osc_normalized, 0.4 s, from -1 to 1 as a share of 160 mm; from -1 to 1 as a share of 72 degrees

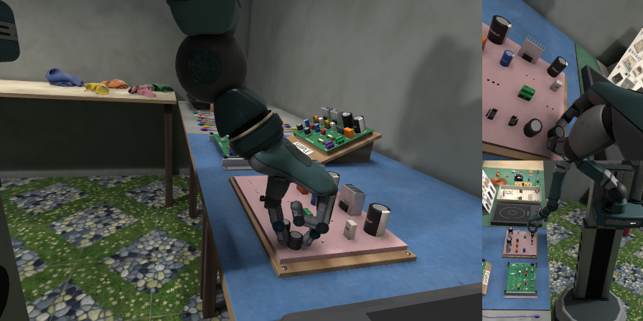R -89 -472 835, 1 -2 -100, -36 -93 2, 6, tips 15 33 124, 16 64 125, 7 43 71. Base. Camera -373 -308 1044, 91 -26 -33, -25 -97 8

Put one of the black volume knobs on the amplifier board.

[0.061, 0.002, 0.234, -0.001, 0.002, 0.013, 1.00, 0.000, 0.000, 0.000, 0.000, 0.000, 0.000, 0.001, 0.001, -0.023, 0.000, 0.000, 0.000]
